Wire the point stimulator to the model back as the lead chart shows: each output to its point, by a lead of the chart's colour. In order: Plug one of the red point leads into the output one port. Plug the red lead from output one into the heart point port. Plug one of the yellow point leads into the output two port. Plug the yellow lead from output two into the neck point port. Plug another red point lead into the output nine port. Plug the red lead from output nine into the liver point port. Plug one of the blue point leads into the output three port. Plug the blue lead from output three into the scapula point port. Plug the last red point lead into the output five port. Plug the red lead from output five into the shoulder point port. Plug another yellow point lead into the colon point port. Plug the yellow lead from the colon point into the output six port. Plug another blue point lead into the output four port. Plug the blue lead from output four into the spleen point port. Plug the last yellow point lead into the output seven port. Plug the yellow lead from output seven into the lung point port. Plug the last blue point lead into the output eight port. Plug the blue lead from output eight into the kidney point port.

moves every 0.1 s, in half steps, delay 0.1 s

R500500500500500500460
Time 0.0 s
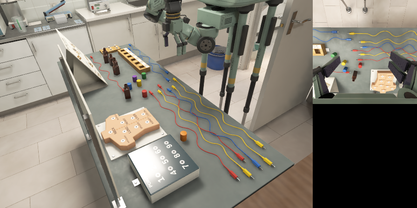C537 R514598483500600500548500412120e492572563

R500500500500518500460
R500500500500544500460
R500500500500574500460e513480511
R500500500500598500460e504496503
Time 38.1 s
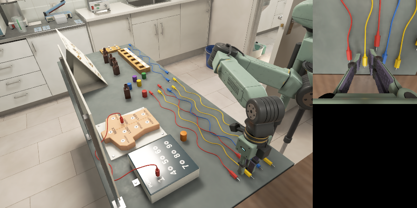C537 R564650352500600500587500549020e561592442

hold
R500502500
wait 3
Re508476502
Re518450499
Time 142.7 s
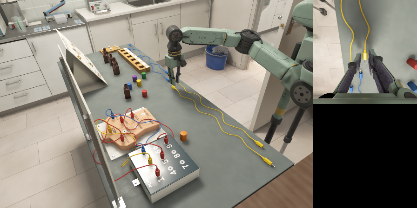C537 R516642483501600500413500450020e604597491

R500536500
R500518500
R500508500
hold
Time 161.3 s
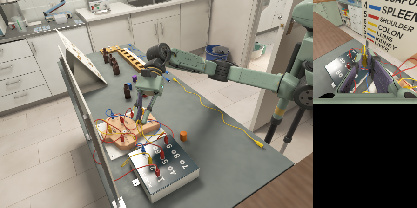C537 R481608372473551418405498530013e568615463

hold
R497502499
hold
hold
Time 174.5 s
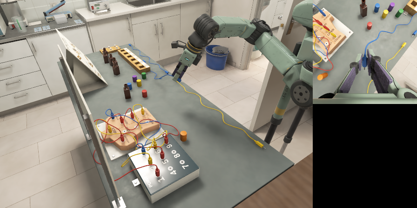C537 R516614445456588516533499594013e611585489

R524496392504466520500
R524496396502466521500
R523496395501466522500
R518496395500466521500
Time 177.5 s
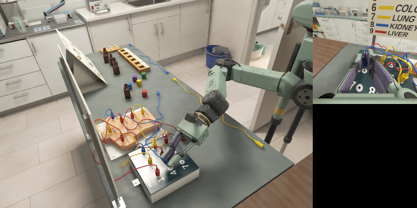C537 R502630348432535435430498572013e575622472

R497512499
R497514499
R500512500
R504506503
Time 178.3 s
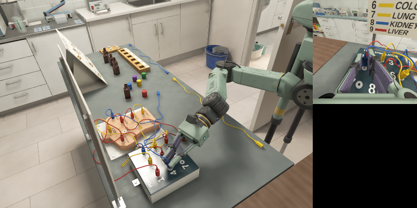C537 R503632349432534435430498572013e576625472

R506506506e506494506
hold
R500508500
hold
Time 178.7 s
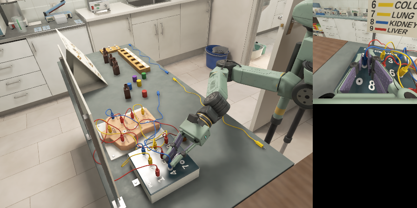C537 R504632350432534435430498572013e577625474

hold
R498508501502500499493
R498512501
R498518501
R498520501501500497500
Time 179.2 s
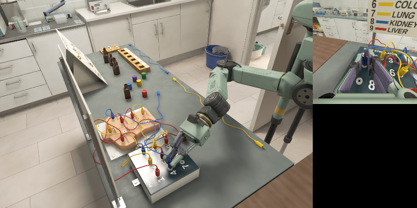C537 R504633350432534435430498572013e577625474

R497524499
R497528499504502495500
R497526499507502492500
R497516499509500491500
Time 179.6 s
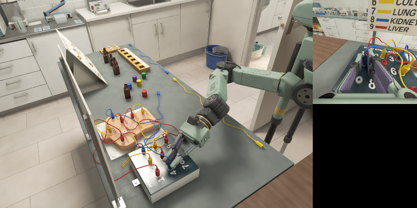C537 R504635350432534435430498572012e577627474

R497510499504500495500
R498506501500502500500
R498504501496502502500
hold
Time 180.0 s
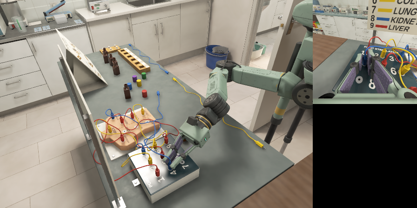C537 R504635350432536436430498572012e577626473

hold
R498502501500500500510
R498502501500500500508
hold
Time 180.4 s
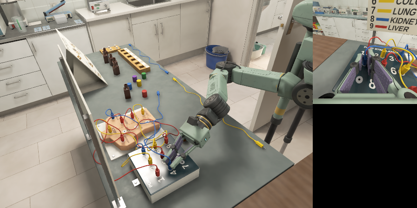C537 R504635350432535435431498572014e577627473

hold
R504498503
R517492516e515486515
R532480535
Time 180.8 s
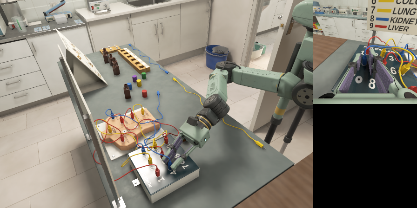C537 R504635350432535435431498572020e577627474

R540464558503498496500
R539456577507494492500
R522452583514490488500
R505448581517486484500e568386534
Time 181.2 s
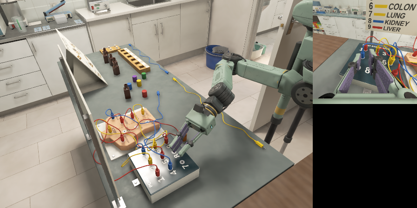C537 R511629361434538435430498571020e587618483

R492448582521484480500e546432518
R484450588523480479500
R482460589525478480500
R481474592527476479500
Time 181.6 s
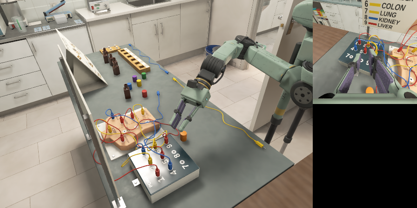C537 R510619379446554435422498563020e598602488

R481492592528476480500
R480504593529478482500
R480514590529478482500
R481520587530478484500
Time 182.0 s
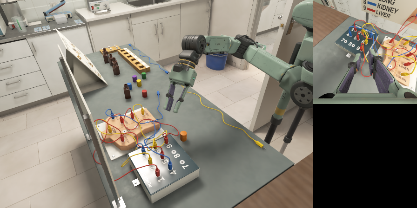C537 R507616398465572440413498550021e596601487

R480524590531478486500
R480524590532478487500
R480524593532478487500
R481524595533476489500
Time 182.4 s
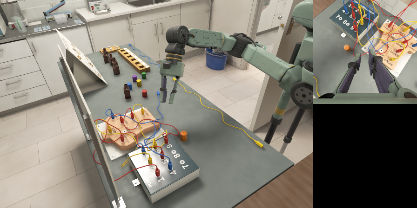C537 R503620416481586452406499535021e591597483

R481526599534476491500e478466471
R482526601534476491500
R481526603533476494500
R481526603532478496500
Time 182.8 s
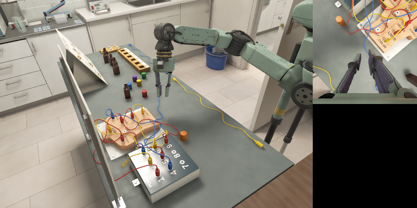C537 R499625436494595470402500519021e586592477

R480528606530478497500
R480528606529480498500
R481524599525482500500
R485516585521486500500
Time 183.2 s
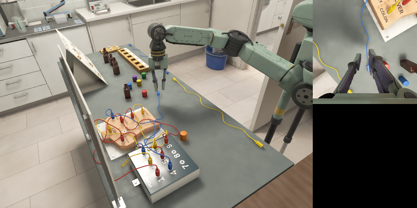C537 R495631457499599489400500503020e583591474

R490508558513490500500
R495506528509494500500
R498506508
R497506504
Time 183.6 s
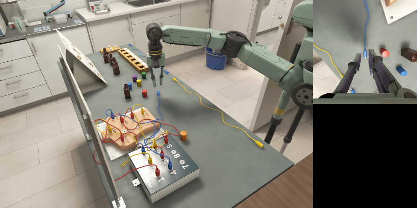C537 R493633470500600499400500496021e581591473

R499506503
hold
hold
R500502500
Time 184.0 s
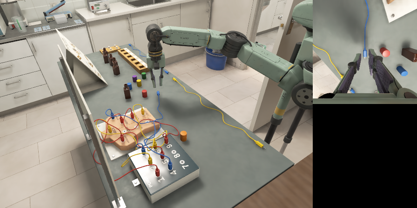C537 R493634470500600500400500496020e581592473

R500524500500498500500
R499548503500496500500
R499562503500494500500
R499560503
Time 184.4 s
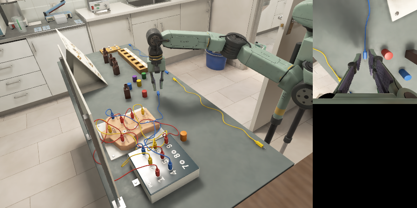C537 R493640470500600500400500494020e582594474

R501550502
R500536500
R501518497
R500508500
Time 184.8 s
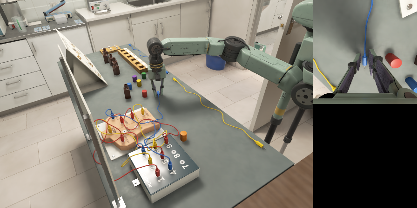C537 R493650470500600500400500492020e582599476

hold
R500500500
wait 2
R500500500500500500491
hold
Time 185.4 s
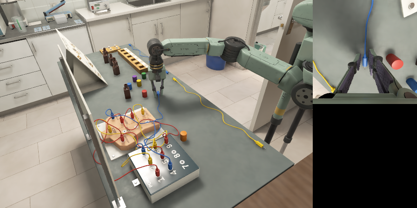C537 R493650470500600500400500492021e583599477

hold
hold
R499496498498500501500
R500472491496502500500
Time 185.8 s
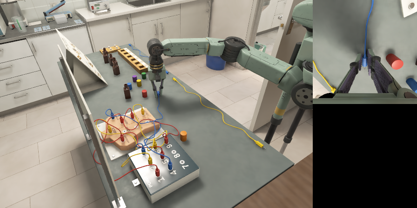C537 R493650470500600500400500492013e583599477

R500444484493506499500
R500418470487514500500
R499410460479522500500
R499408453475526500500
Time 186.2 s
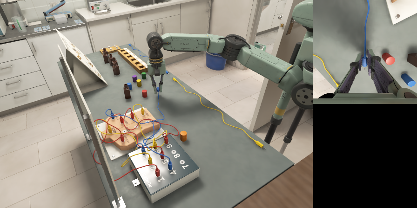C537 R493640467500600494400499497013e582595475

R499416448473528501500
R502428444472528504500
R504438439473528505500
R503450435473528505500
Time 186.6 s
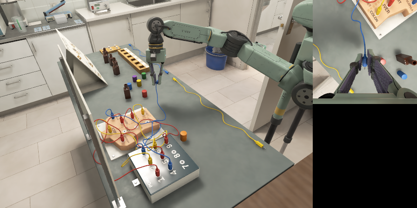C537 R493623457495597477401499517013e582590473

R504460432474526507500
R507472433473526510500
R507480433473526510500
R507486433474528512500e540512535
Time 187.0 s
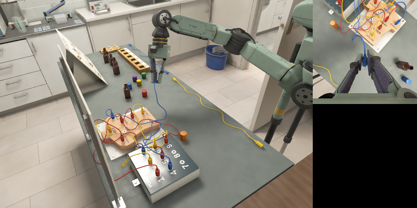C537 R494614443484591462407499536013e587590477

R507488433475528513500e545514537
R510488433476528515500e544514535
R510490433476526515500e542516532
R510492433477526517500
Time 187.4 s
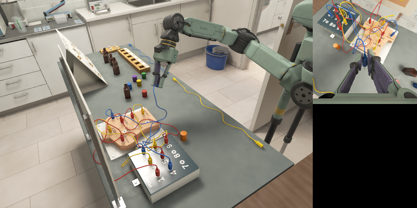C537 R495611429468581452416498554013e596593484

R511492433477526517500
R510492431478528519500
R503494430481528519500
R490496431484528520500
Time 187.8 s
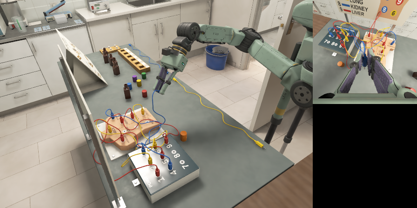C537 R497609414449569448428499570013e603594489

R477498433482526521500
R457502446483526523500e488468482
R438506461486526524500e466492480
R423514475488526525500e450518479
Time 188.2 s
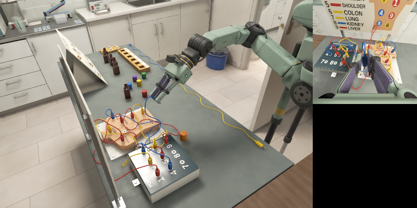C537 R493608401430554453444499583013e605587487

R415526486488526525500e440546482
R425542492489524522500
R443558495493518517500
R470556498497512511500
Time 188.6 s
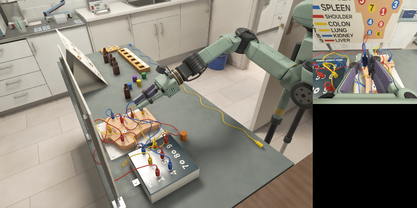C537 R477613397416538463459499591013e593595484

R489546501
R499526503
R498514501
R497508499
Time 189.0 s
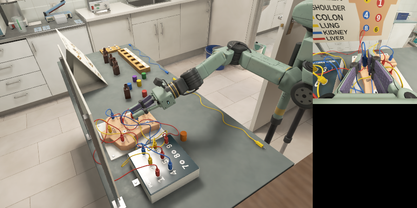C537 R473622397412534466464498593013e589607484

R497506499e500496500
hold
hold
hold
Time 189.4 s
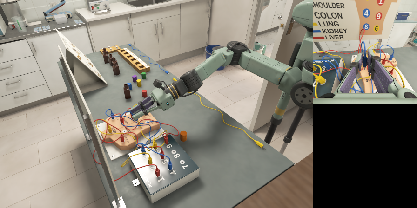C537 R473623397412534466464498593013e589607483

R496538505
R495572507
R496566505
R497534504
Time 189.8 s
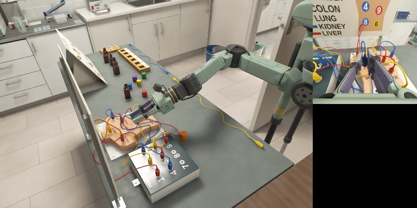C537 R472630398412534467464498593013e588613484

R495508507e500498504
R490502515
R485500519
R485500522
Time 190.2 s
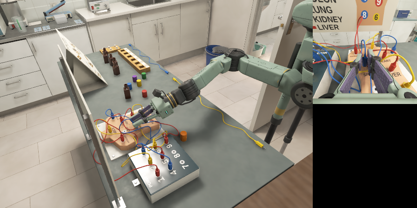C537 R471635399412534466464498593013e589616484

R486500521
R486500521
R485500519
R485500519
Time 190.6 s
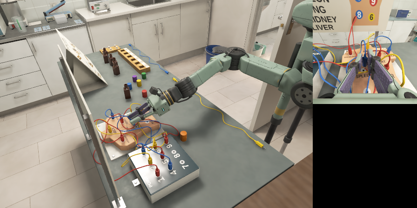C537 R468635404412534467464498593013e589614485

R485500519
R492496515
R513488495e506484503
R535480472e506488503
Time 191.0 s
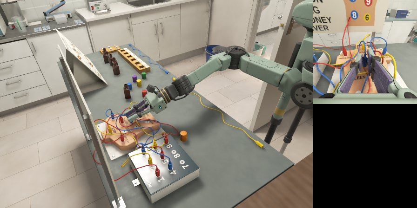C537 R465634407412534466464498593013e590613485

R530484470e504498503
Re501506502
R497506499
R497506499
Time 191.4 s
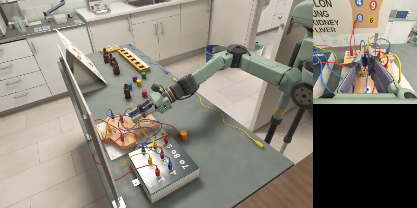C537 R470632403412534467464498593013e591612485

hold
hold
hold
R497502499500508500500
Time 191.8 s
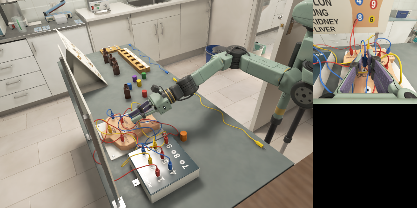C537 R470633403412534467464498593013e590613485

R497504499500518500500
R496504497500524500500
R497504499500524500500
R497506499500516500500
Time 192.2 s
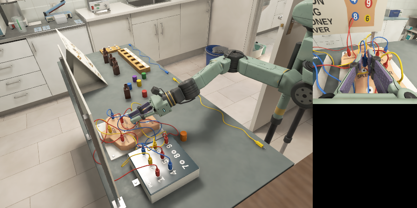C537 R469633403409534478476498597013e588617483

R498510501
R494506506e500502500
R487504509e501492502
R483500514
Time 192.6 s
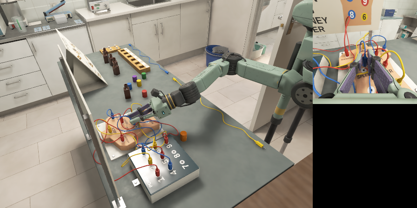C537 R468634404408534482480498598013e585620482

R482502512
R482498512
R483500514
R483500514
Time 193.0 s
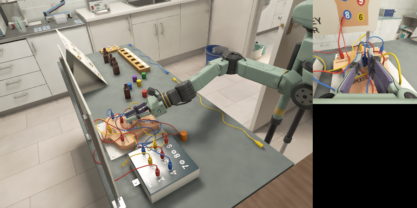C537 R465635406408534482480498598013e585619481

R486500512
R505496497500490500500
R525492484500480500500
R538486477500476500500e530468522
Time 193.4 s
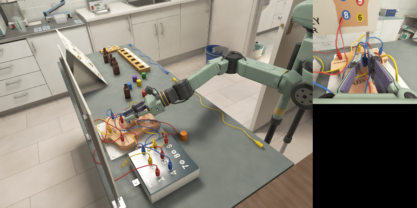C537 R464634407409534478476498597013e585618482

R541482475500478500500e529466521
R525488484500486500500e517474511
R508500493
R496506497500498500500
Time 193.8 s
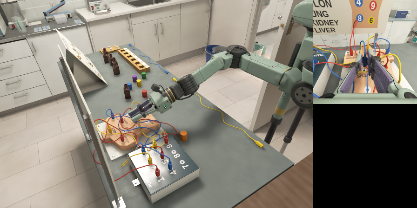C537 R470632403412534467464498593013e590612485

R497506499
hold
R500502500
hold
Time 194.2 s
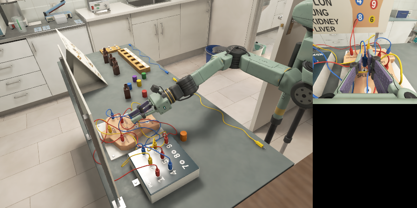C537 R470633403412534466464498593013e590613485

hold
R500506500
R502512499
R502518499
R500516500
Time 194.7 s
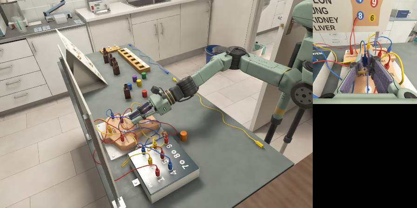C537 R470634403412534466464498593013e590614485

R501510502
R504506503
R506506503
R509506504
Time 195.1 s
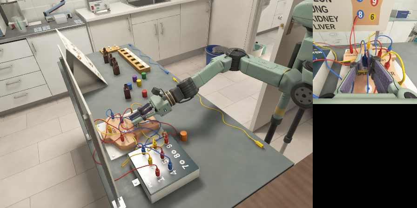C537 R470635403412533466464498593013e590616485

R511508503
R509508504
R504510503
hold
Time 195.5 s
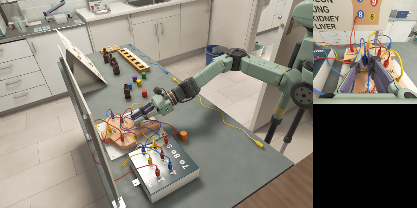C537 R472635404412533466464498593013e592617486

R498510501
hold
R500510500
R500510500
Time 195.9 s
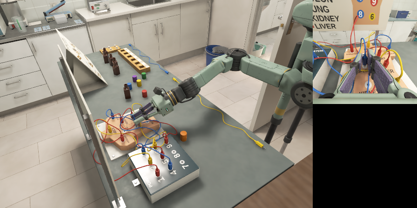C537 R472635404412533466463498593013e592617486

R500510500499500498493
R501512502499500503500
R504516503497500506500
R503522501
